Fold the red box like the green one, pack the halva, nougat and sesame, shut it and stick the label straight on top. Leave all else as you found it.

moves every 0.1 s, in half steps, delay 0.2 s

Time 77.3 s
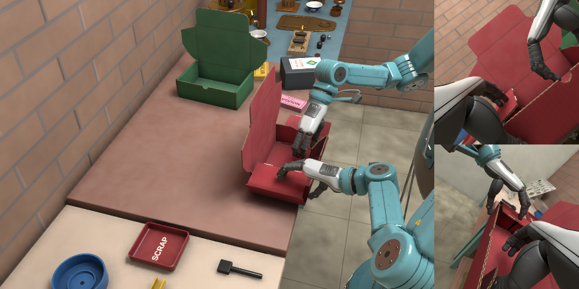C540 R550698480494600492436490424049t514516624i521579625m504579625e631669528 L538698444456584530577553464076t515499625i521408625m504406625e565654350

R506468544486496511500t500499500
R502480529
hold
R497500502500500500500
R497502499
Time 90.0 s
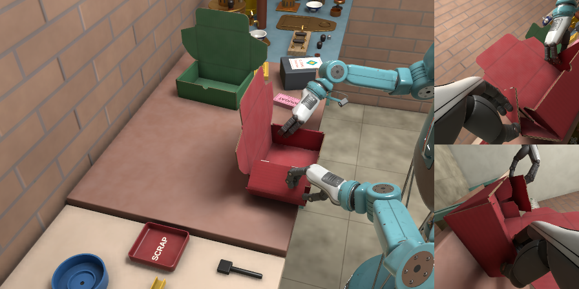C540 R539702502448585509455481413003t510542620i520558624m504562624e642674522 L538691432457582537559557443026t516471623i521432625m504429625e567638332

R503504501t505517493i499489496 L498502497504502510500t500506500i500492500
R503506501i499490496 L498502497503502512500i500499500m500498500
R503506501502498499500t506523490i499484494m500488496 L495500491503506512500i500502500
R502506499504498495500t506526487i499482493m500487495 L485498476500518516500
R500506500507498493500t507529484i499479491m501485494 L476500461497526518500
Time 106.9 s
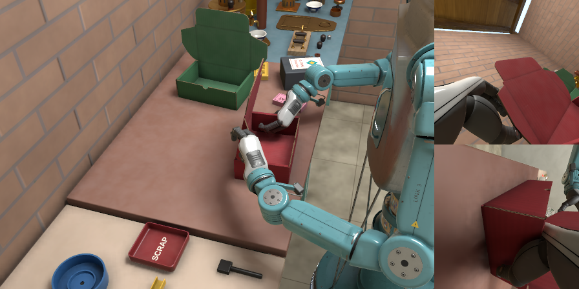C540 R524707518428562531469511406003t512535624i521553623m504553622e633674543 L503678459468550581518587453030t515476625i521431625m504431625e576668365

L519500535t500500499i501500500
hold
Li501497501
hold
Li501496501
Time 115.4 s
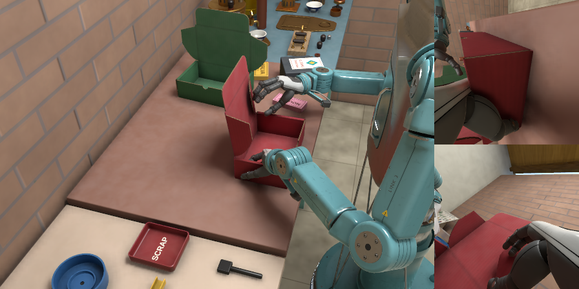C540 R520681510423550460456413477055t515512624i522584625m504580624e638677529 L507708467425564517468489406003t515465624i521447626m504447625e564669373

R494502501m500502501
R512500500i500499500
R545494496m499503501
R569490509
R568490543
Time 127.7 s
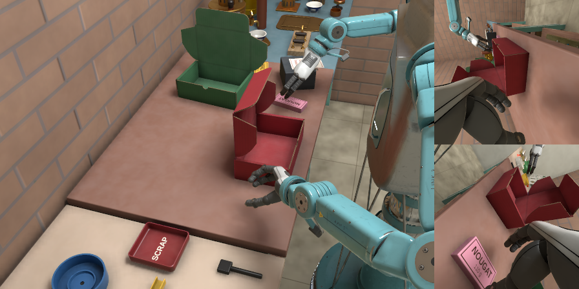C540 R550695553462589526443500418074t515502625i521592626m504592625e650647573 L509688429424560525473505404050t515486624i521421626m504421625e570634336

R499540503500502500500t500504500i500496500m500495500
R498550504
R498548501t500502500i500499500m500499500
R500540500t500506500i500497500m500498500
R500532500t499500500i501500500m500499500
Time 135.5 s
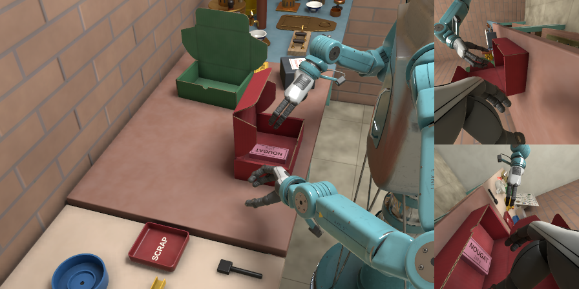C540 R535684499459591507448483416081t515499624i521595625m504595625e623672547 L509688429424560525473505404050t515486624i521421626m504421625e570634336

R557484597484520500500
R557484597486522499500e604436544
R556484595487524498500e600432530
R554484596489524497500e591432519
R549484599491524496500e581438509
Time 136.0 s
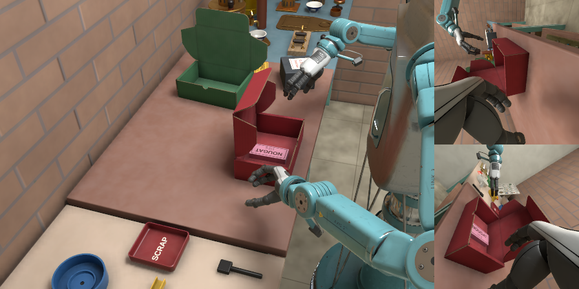C540 R551679526459591499433470432081t515498624i521595625m504595625e650659562 L509688429424560525473505404050t515486624i521421626m504421625e570634336

R535490603494526494500
R516496607498526492500
R495502611501526490500
R483506611504526488500
R476506611506526487500
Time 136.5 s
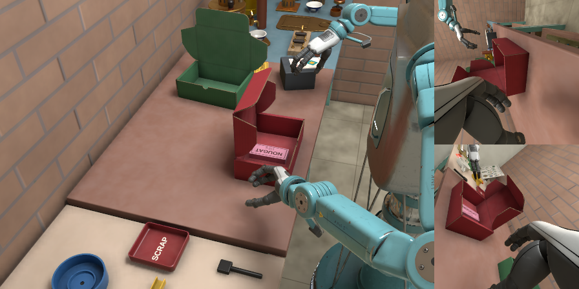C540 R560677552464593502419469451081t515498624i521595625m504595625e667645565 L509688429424560525473505404050t515486624i521421626m504421625e570634336

R475506609506524487500
R471506607507524489500
R468510604507524489500
R453518596507524489500
R439526589507524489500e423500531
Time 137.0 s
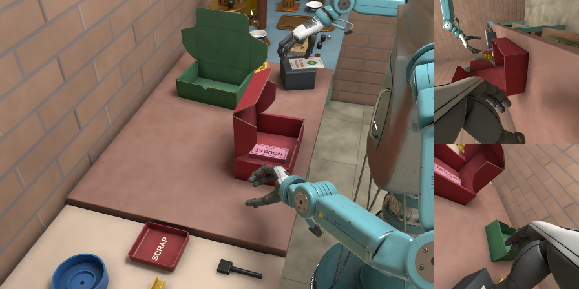C540 R555678577474596511408479467081t515498624i521595625m504595625e659641573 L509688429424560525473505404050t515486624i521421626m504421625e570634336

R428532577507524489500e408520519
R421536570507524489500e397534504
R416538566507524489500
R419540559505524490500
R447544532505524490500
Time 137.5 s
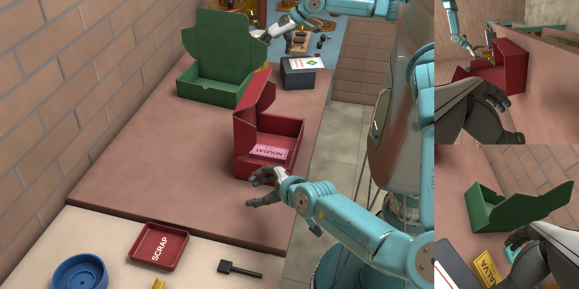C540 R540685600488597520401491487081t515498624i521595625m504595625e639643580 L509688429424560525473505404050t515486624i521421626m504421625e570634336

R480546505506522491500
R499532494506514494500
hold
hold
hold
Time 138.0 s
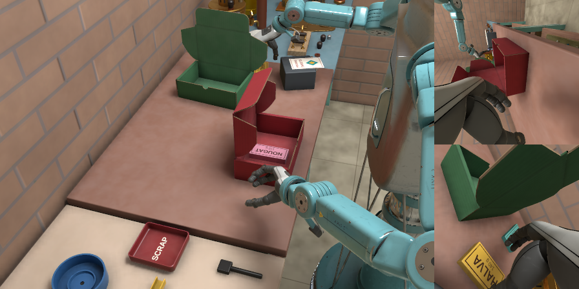C540 R530695608502597526400500506081t515498624i521595625m504595625e622649576 L509688429424560525473505404050t515486624i521421626m504421625e570634336

hold
R501520509500502500500t500505500i500495500m500495500
R500540519500504500500
R499550517500506500500t500502500i500499500m500499500
R498550508t500507500i500497500m500498500
R499544503500502500500t500501500i500499500m500499500
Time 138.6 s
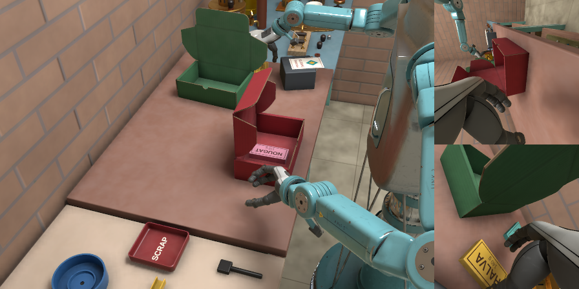C540 R530699610502597526400500507074t515502624i521591625m504591625e621650575 L509688429424560525473505404050t515486624i521421626m504421625e570634336

R501532502
R500516500
hold
R500502500
Rt500503500i500498500m500497500
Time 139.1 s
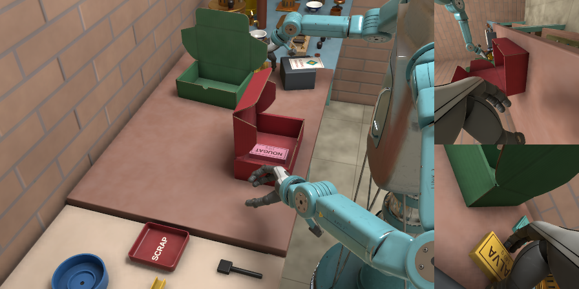C540 R530708611502597526400500509071t515504624i521590625m504590625e619653573 L509688429424560525473505404050t515486624i521421626m504421625e570634336

Rt500505500i500495500m500495500
Rt500505500m500495500
Rt500505500i500495500m500495500
Rt500505500i500495500m500495500
Rt500505500i500495500m500495500
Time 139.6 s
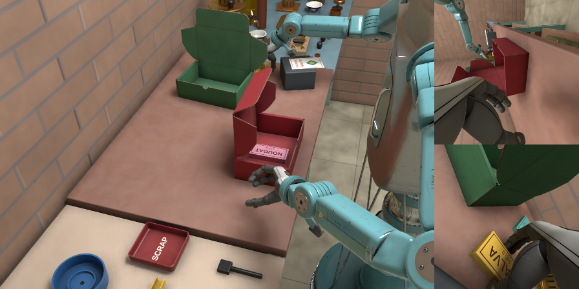C540 R530709611502597526400500509064t515507624i521586625m504586625e619653573 L509688429424560525473505404050t515486624i521421626m504421625e570634336

Rt500504500i500495500m500495500
Rt500504500i500495500m500495500
Rt500499500i500499500m501500500
Rt501505500i500498500m500499500
Rt501510499i500496499m500498499
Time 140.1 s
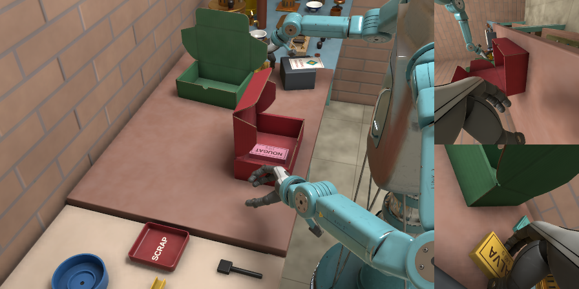C540 R530709611502597526400500509052t515513624i521579626m504579625e619653573 L509688429424560525473505404050t515486624i521421626m504421625e570634336

Rt501513499i500493499m500497499
Rm500496499
Rt500512498i500492499m500495499
R500502500
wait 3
R503456498500488500500
R507408493500474500500
R517384482501466502500
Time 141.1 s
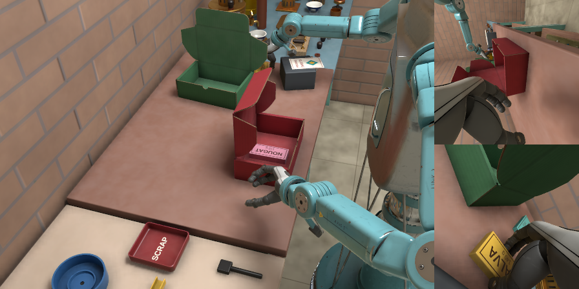C540 R530709611502597526400500509049t515514624i521578625m504579625e619653573 L509688429424560525473505404050t515486624i521421626m504421625e570634336

R532394464498466501500
R551414445498466501500
R564432433498466501500
R574450422498464501500
R579462419498464501500e588442510
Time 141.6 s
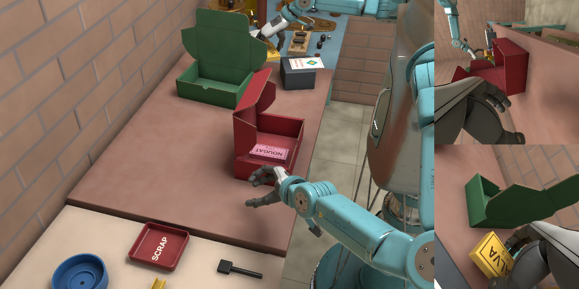C540 R538684602494597525402499480049t515514624i521578625m504579625e631642581 L509688429424560525473505404050t515486624i521421626m504421625e570634336

R580468416500464500500e582458497
R579470414499464498500
R571474410499466498500
R555480403500466500500
R527490394500466500500
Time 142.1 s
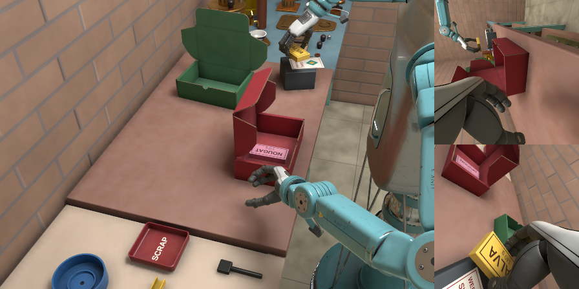C540 R557675581486597522413499451049t515514624i521578625m504579625e653631582 L509688429424560525473505404050t515486624i521421626m504421625e570634336

R499500388499464498500
R483506384499464498500
R481510385500466500500e441486529
R481510385500466500500e434536507
R478508384500466500500e425580485
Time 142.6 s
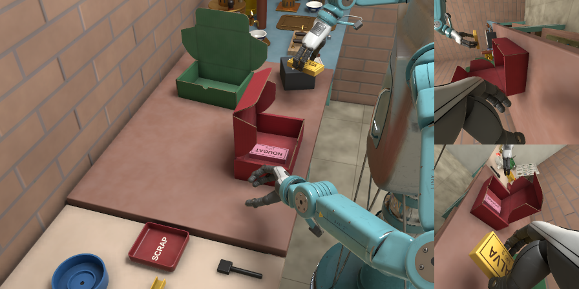C540 R560674553481597517432499427049t515514624i521578625m504579625e654629582 L509688429424560525473505404050t515486624i521421626m504421625e570634336

R476506384500466500500e414594471
R477508385500466500500
R477508385500468500500
R477510385499472498500
R467512389499482498500
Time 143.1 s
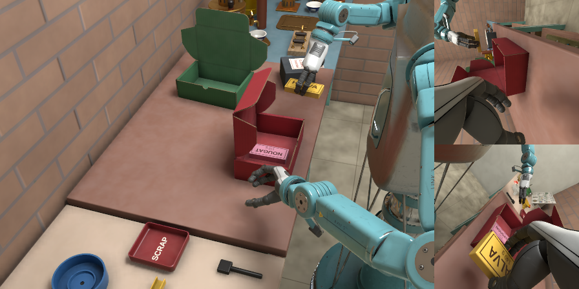C540 R554677523477596512456500410049t515514624i521578625m504579625e634646579 L509688429424560525473505404050t515486624i521421626m504421625e570634336

R455516396
R438524409
R421532424498500501500e425536424
R411534435
R413532443
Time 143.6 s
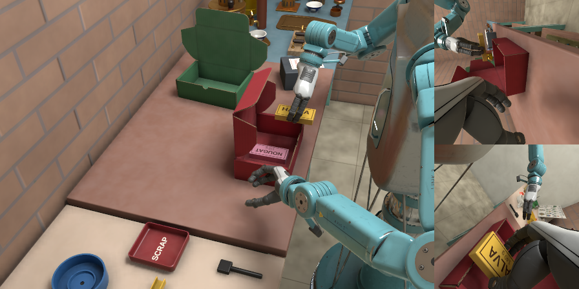C540 R542682497476597509466501406049t515514624i521578625m504579625e609661562 L509688429424560525473505404050t515486624i521421626m504421625e570634336

R443520464
R478508487
hold
hold
hold
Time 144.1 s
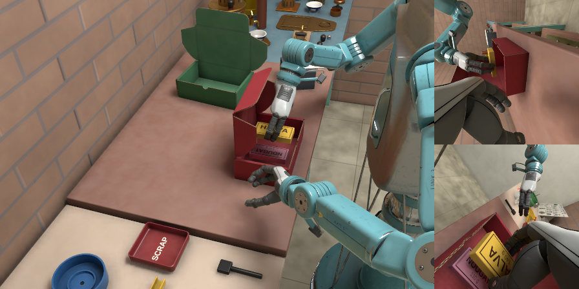C540 R528687487476597509466500406049t515514624i521578625m504579625e596664549 L509688429424560525473505404050t515486624i521421626m504421625e570634336

hold
R491526505
R484554508
R485570507
R494568501
R500550500
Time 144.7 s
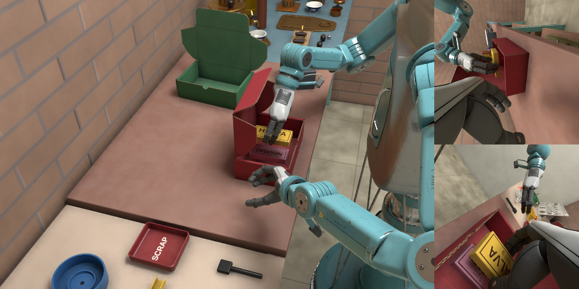C540 R526692488476597509466500406049t515514624i521578625m504579625e598665549 L509688429424560525473505404050t515486624i521421626m504421625e570634336

R500528500
R500512500
Rt501509500i499494500m500496500
Rt500503500i500498500m500499500
Rt500499500i500501500m500501500
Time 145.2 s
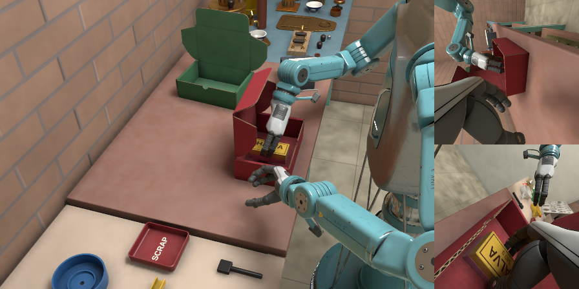C540 R525703488476597508466500406049t515514624i521578625m504579625e600667548 L509688429424560525473505404050t515486624i521421626m504421625e570634336

Ri500502500m500502500
Rt500499500i500502500m500502500
Rt500498500i500503500m500503500
Rt500495500i500505500m500505500
Ri500505500
Rt501497500m500503500
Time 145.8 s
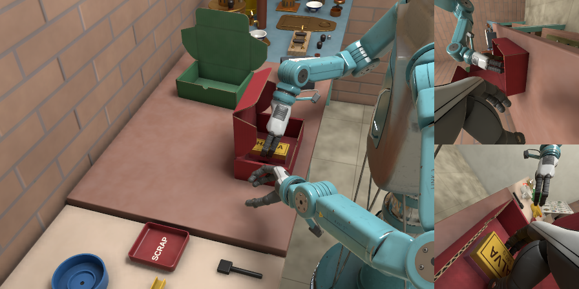C540 R525704488476597509466500406054t514512624i521581625m504581625e601667548 L509688429424560525473505404050t515486624i521421626m504421625e570634336

hold
hold
hold
R506460499t500495500i500505500m500505500
R513422499t500492500i500509500m500509500
R523408511
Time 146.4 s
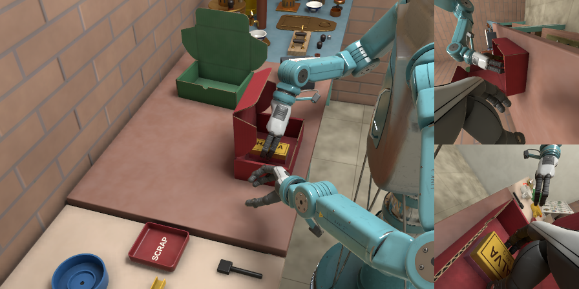C540 R526703488476597509466500406063t515507624i521586625m504586625e601667548 L509688429424560525473505404050t515486624i521421626m504421625e570634336

R533420531
R543442556t500498500i500501500e530484545
R551464572
R555476579
R556478580
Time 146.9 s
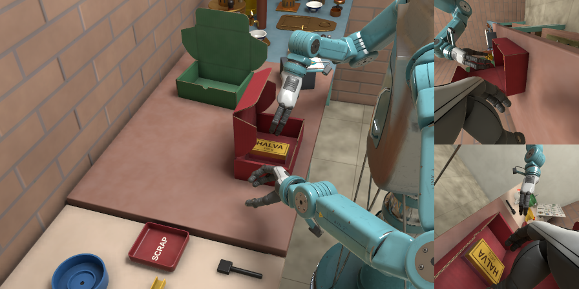C540 R534684496475597509466500406080t515499624i521595625m504594625e601663555 L509688429424560525473505404050t515486624i521421626m504421625e570634336

R555476579
R555476579
R556476580
R553480575
R534486547
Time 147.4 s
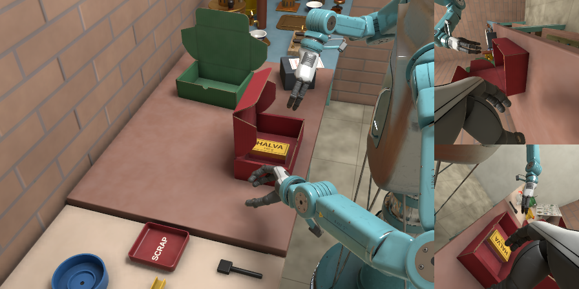C540 R548677517475597508466500406080t515499624i521595625m504594625e620654572 L509688429424560525473505404050t515486624i521421626m504421625e570634336

hold
hold
hold
hold
B500497504
